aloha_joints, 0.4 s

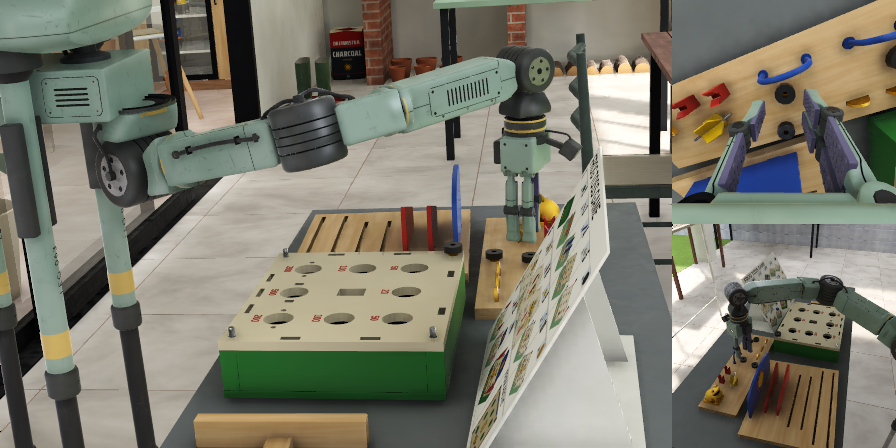R joints 33 103 -88 74 -78 95 61, 827 50 80, 0 0 -100, -33 -95 0, 41. Torso joints 565. Base. Camera 876 -1640 611, -20 94 -29, 98 18 -7
[0.581, 1.797, -1.534, 1.299, -1.360, 1.667, 1.064, 0.35, 0.565, 0.000, 0.000, 0.000]

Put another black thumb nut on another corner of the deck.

[0.586, 1.774, -1.545, 1.316, -1.382, 1.646, 0.970, 0.35, 0.565, 0.000, 0.000, 0.000]
